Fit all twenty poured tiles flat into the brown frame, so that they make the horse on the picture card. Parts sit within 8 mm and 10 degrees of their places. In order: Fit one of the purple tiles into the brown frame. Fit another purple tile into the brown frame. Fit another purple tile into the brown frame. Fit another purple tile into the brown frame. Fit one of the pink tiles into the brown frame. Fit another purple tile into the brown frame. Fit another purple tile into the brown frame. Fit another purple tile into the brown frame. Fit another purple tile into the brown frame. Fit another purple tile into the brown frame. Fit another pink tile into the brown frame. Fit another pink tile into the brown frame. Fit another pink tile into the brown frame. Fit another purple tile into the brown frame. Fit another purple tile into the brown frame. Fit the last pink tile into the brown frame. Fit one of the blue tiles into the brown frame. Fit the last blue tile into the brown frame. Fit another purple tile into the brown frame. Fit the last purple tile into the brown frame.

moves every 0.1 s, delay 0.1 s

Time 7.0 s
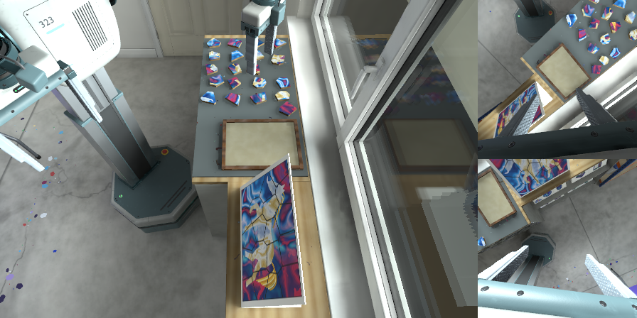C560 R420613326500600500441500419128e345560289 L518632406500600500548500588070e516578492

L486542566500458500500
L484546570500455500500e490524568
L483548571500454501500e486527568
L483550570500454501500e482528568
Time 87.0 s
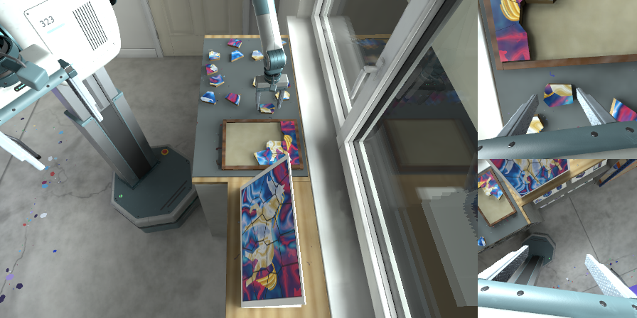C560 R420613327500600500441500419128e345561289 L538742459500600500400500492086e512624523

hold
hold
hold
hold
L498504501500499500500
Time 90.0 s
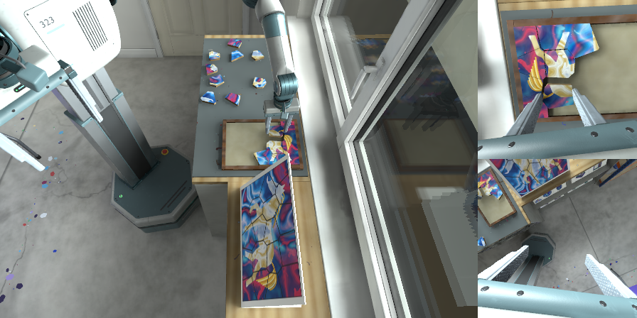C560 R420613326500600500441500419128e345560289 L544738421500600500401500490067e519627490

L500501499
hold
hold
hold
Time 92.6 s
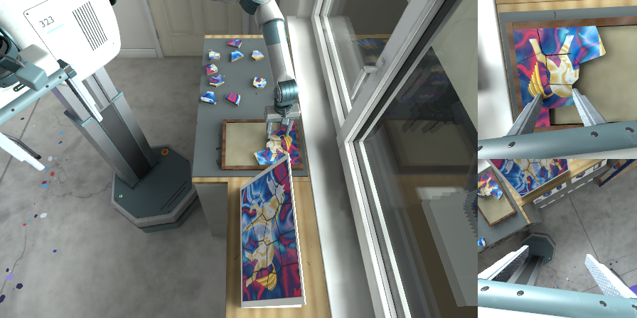C560 R420613326500600500441500419128e345561289 L545743419500600500401500490067e518630486

hold
hold
L499496502
L499490504500499500500
L500484515500494500500
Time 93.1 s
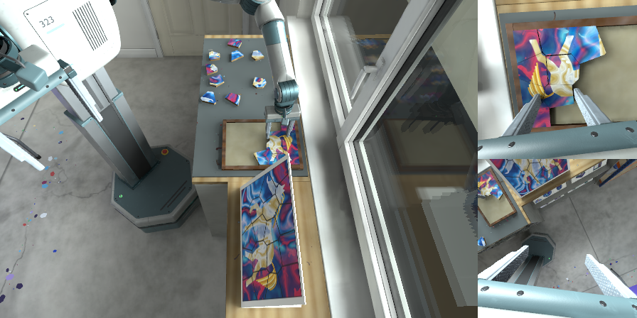C560 R420613326500600500441500419128e345561289 L546742419500600500400500490075e518630487

L501481533500487500500
L503483554500480501495
L504487570499474501500e493486559
L505491579499471501490
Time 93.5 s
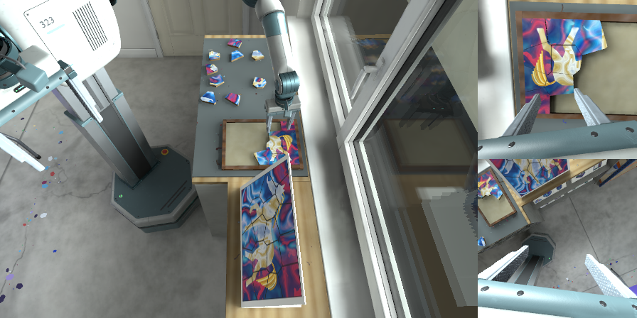C560 R420613326500600500441500419128e345560289 L547737429500600500403500476070e518626500

L505493583500469500500
L505495584500468500494
L505495584500468500500
L506495585500468500500
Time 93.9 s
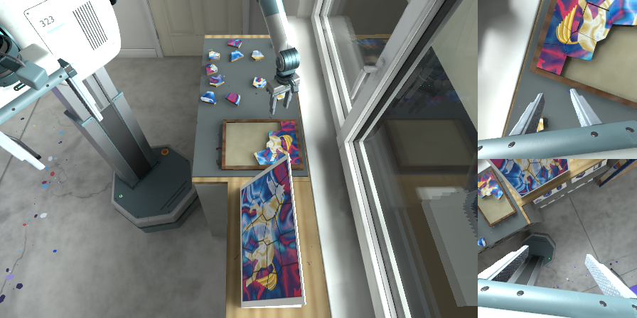C560 R420613327500600500441500419128e345560289 L549735455500600499417500445059e512622522

L506494585500468500500
L506495585501468501500e475490548
L505496585501468501500e475491543
L505498585501468500500e475492540
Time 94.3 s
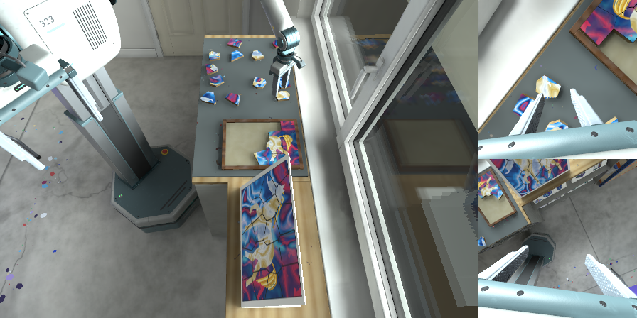C560 R420613327500600500441500419128e345561289 L551734479500600499438500422059e506620536

L505499584500468500500e475493537
L506500585500468500500
L506500584500468500500
L506501585501468500500
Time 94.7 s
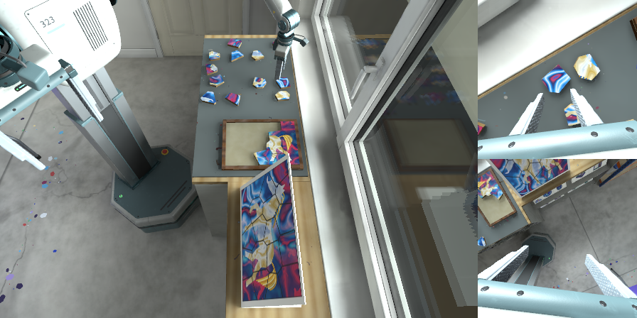C560 R420613327500600500441500419128e345561289 L554734509500600499473499404059e496617551

L505502585501469500500
L505503585501469500500
L506503584501468499500
L506503584501468499500
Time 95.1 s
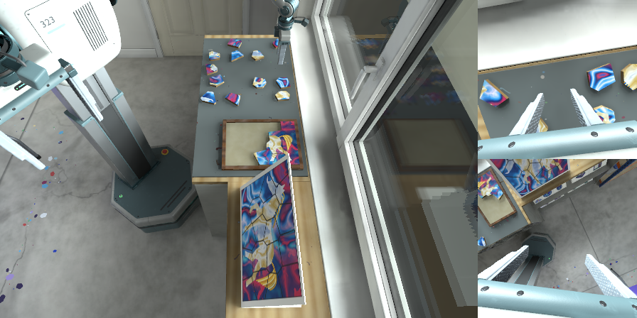C560 R420613327500600500441500419128e345561289 L556735536499600499508500400059e490617557

L506503584501468499500
L505504582501470499500
L505507576501472499500
L504510561501477499500
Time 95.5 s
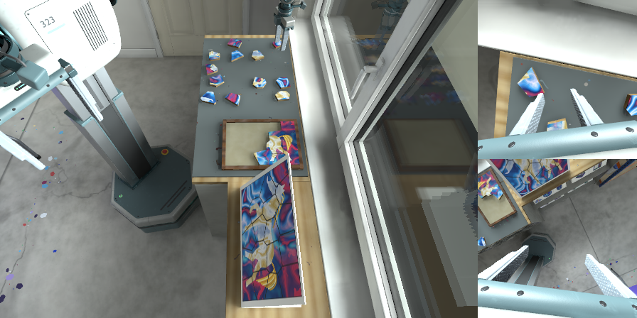C560 R420613327500600500441500419128e345561289 L559737563499600499542500409059e490620557

L503513541501484499500
L501512523
L500508510
L499503504
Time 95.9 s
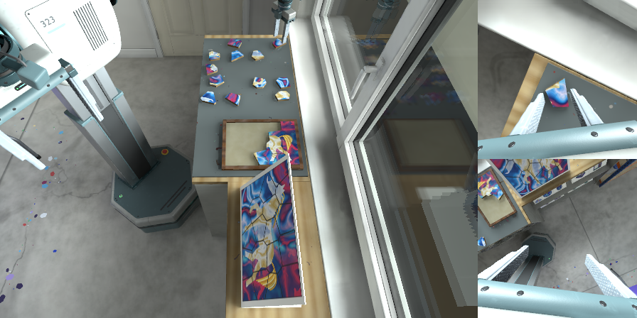C560 R420613327500600500441500419128e345561289 L560741576500600499557500418059e493627553

L499500502500499500500
hold
L499499499500500500500
hold
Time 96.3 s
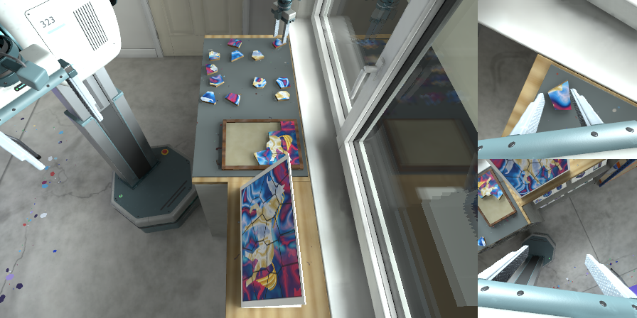C560 R420613327500600500441500419128e345561289 L560742577500600499558500418059e493628552

L499501499
L500506499
L500510498500499500500
L499510499
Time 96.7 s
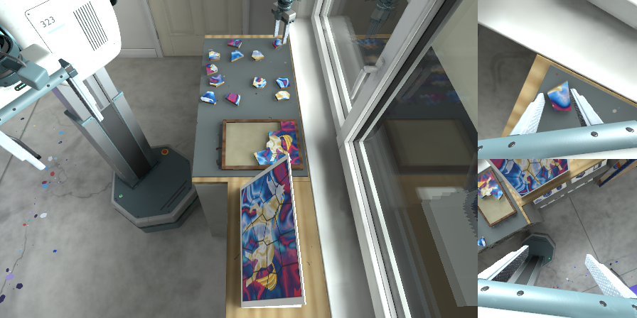C560 R420613327500600500441500419128e345561289 L561743577500600500557500418059e494630551

L499507499
hold
L499500500500500500460
L499499500500500500460
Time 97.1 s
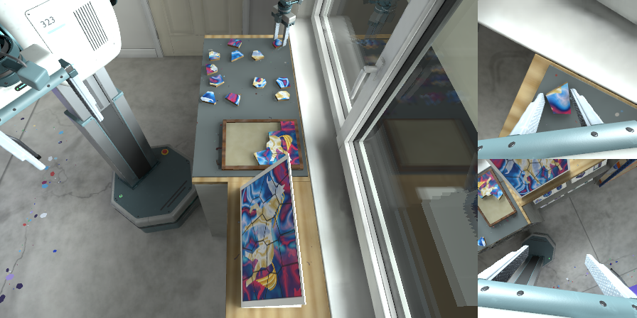C560 R420613327500600500441500419128e345561289 L561746576500600500558500419059e494632549

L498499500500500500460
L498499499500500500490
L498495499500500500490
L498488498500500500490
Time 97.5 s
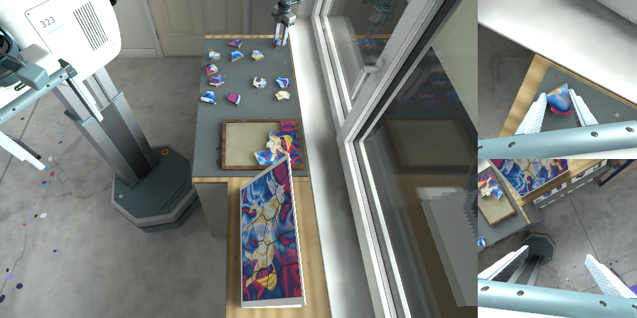C560 R420613327500600500441500419128e345561289 L561746577500600500558500419049e495633549

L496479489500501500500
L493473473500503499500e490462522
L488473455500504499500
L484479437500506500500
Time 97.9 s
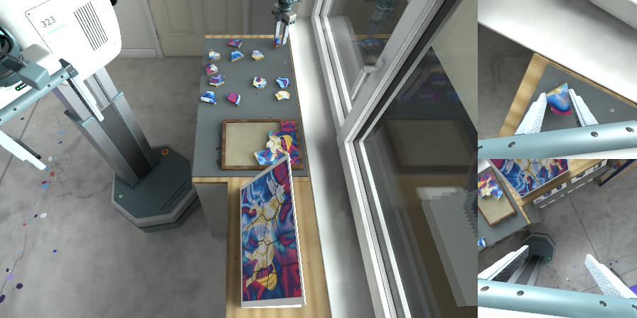C560 R420613327500600500441500419128e345561289 L560741572500600500557500418049e491622555

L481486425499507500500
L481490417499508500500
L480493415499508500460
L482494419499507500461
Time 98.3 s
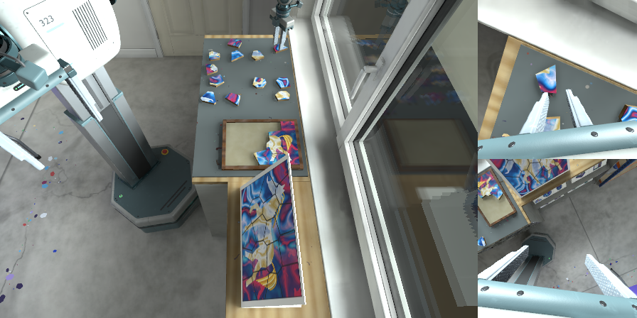C560 R420613327500600500441500419128e345561289 L554736549500600500550500414039e488616560

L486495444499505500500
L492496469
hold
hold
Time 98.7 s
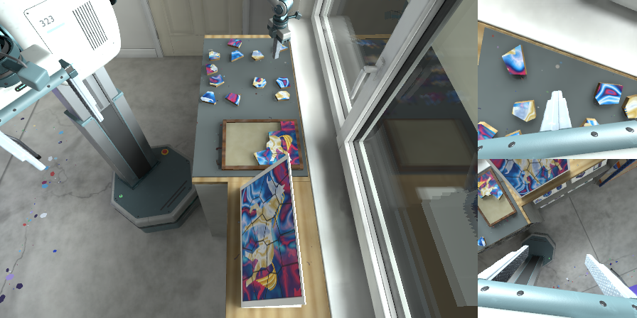C560 R420613326500600500441500419128e345560289 L551735532500600500546500411000e488616559

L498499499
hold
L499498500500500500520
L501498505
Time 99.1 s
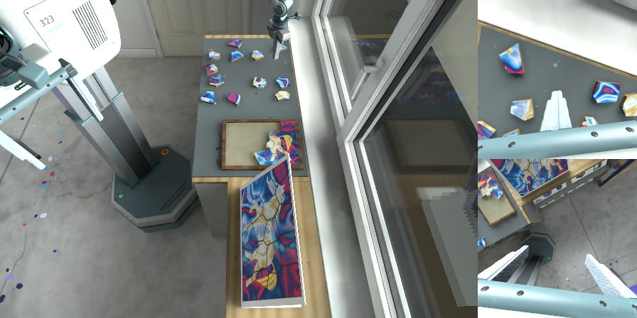C560 R420613327500600500441500419128e345561289 L550735532500600500546500411000e488616559

L503498513500500500528
L507497528500501500500
L511496543500501500519
L516496558
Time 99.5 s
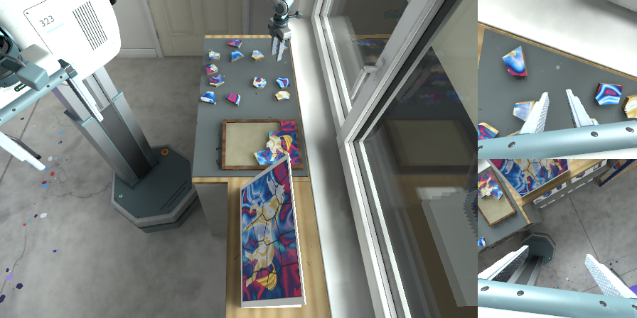C560 R420613327500600500441500419128e345561289 L552735535500600500545500411040e488616559

L519499567500502500500
L520505567
L518512561501502499500
L513516545
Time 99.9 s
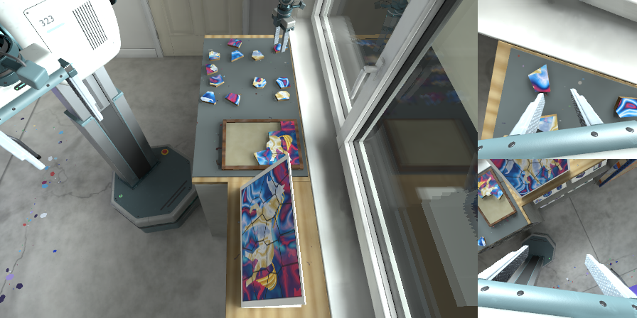C560 R420613327500600500441500419128e345561289 L558736557499600499544499410059e490619557

L507517528
L503512514
hold
hold
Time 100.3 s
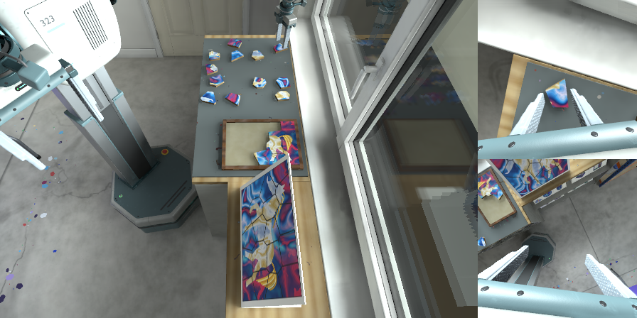C560 R420613327500600500441500419128e345561289 L561741566500600500543500410059e493624553

hold
hold
hold
hold
hold
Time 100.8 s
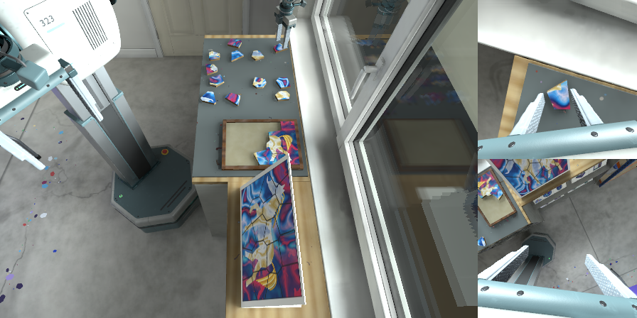C560 R420613327500600500441500419128e345561289 L562742566500600500543500410059e493624553

L498498499
L498498498
hold
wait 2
L499505500
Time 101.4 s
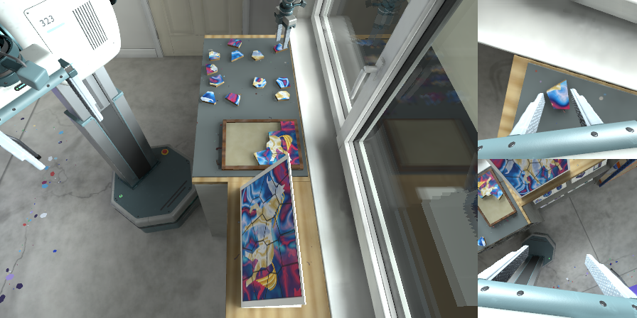C560 R420613327500600500441500419128e345561289 L562741566500600500543500410059e493624553

L500510501
L500512501
L499510501
L499506500
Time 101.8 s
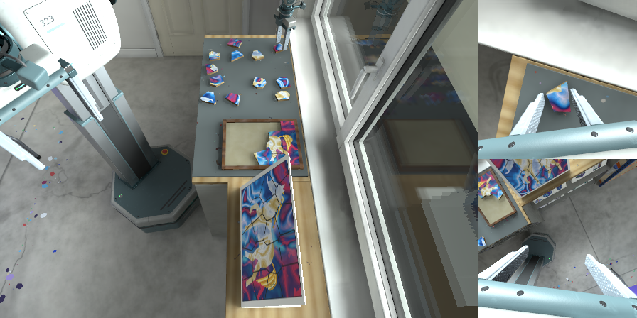C560 R420613327500600500441500419128e345561289 L562745566500600500543500410059e494627551

L498502500500500500460
L499499500500500500460
L498499500500500500460
L499499499500500500490
L498498499500500500490
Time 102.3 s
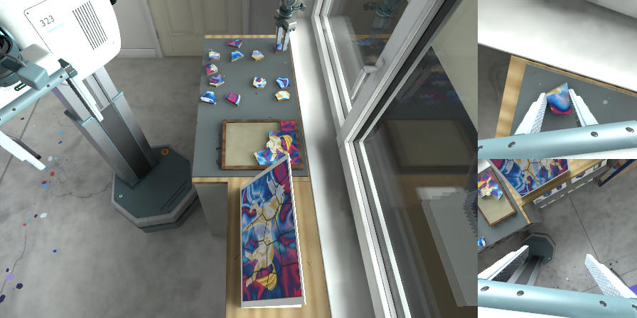C560 R420613327500600500441500419128e345561289 L562746567500600500543500410049e495628550

L498492498500500500490
L498484495
L495475483500501500500
L490471467500502500500
L485474446500504500500
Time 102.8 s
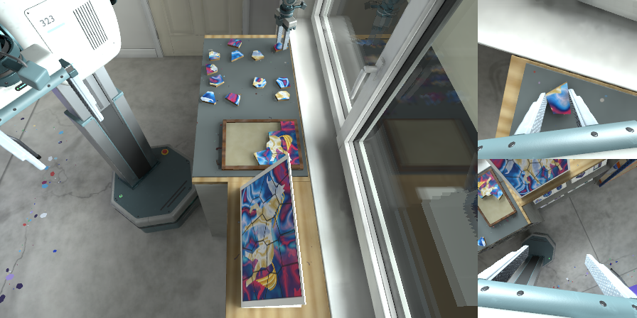C560 R420613327500600500441500419128e345561289 L561741564500600500542500409049e492622554

L481481432500505500500
L480488423499506500500
L480492419499506500500
L480494418499506500500e508495493
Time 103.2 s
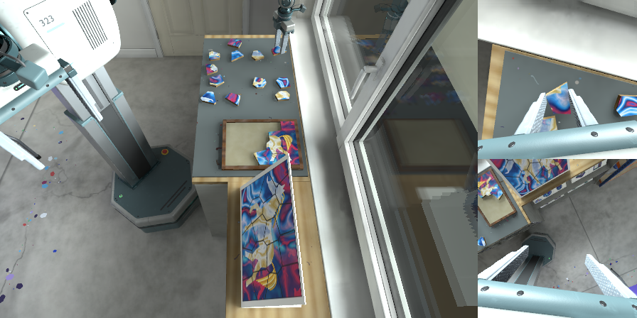C560 R420613327500600500441500419128e345561289 L557736546500600501538501408049e489618558

L479494418499506500500
L478494418499505500500
L478494418499505500500
L478494418500506500500
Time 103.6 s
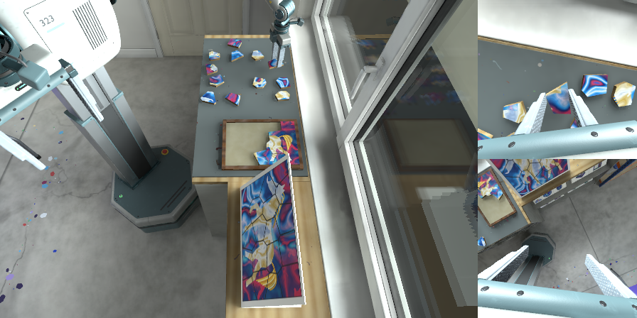C560 R420613327500600500441500419128e345560289 L550735517500600500532500405049e493617554

L478495418500506501500
L478496419500506501500e528505464
L479497418499506500500
L479497418499506500500
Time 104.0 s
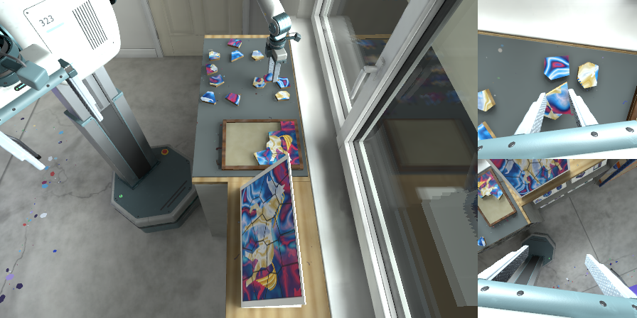C560 R420613327500600500441500419128e345560289 L543734491500600500526501403049e500618545

L478498418499506500500
L478499418500506500500
L478500419500506500500e529510441
L478501419500506500500
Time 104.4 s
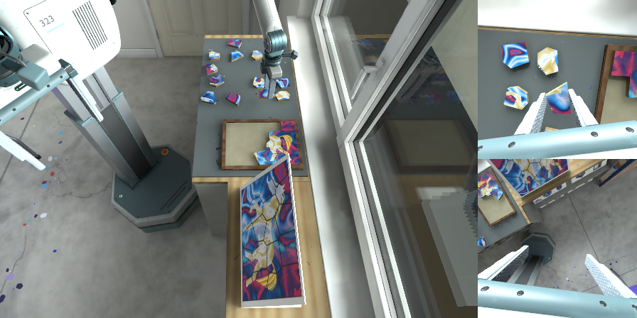C560 R420613327500600500441500419128e345560289 L536734465500600500519500402049e509621529

L479502419499506500500
L479502419499506500500
L479503419499506500500e518512430
L479503419500505500500
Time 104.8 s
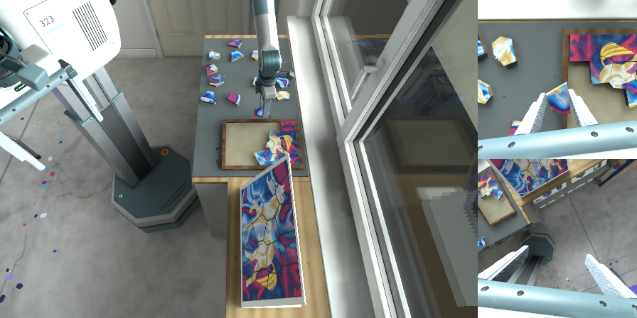C560 R420613326500600500441500419128e345560289 L531734442500600500513500401049e515624514

L478502418500505500500
L479502418500506499500
L478502419499506499500
L479503425499506500500e498511427
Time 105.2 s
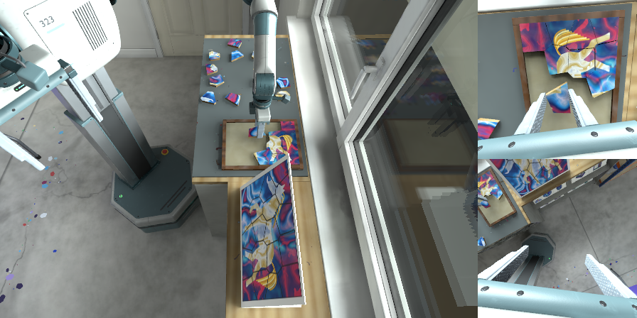C560 R420613326500600500441500419128e345560289 L524736416499600500507500400049e519628491

L481504432499505500500
L486506449
L491508467
L495507483
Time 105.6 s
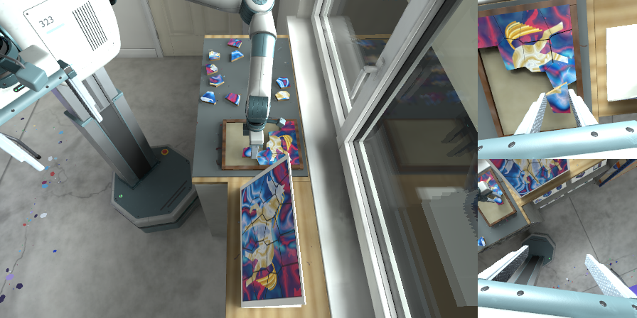C560 R420613326500600500441500419128e345560289 L518737394499600500502500400049e517631470

hold
hold
hold
hold
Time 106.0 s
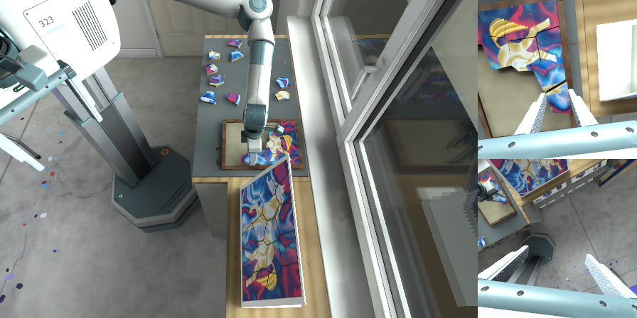C560 R420613326500600500441500419128e345560289 L517739389500600500501500400049e516633466

hold
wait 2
L500499503
hold
hold
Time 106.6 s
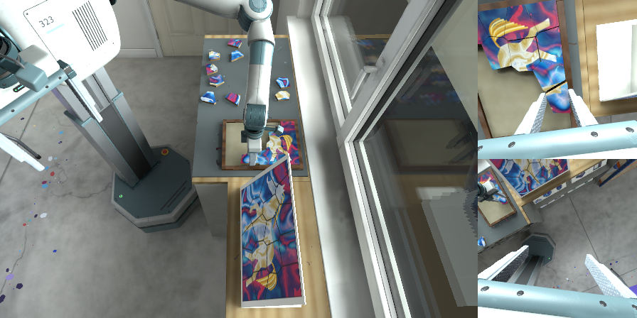C560 R420613326500600500441500419128e345560289 L517739390500600500501500400049e516633466

hold
hold
L499496506
L499492514
L500490532
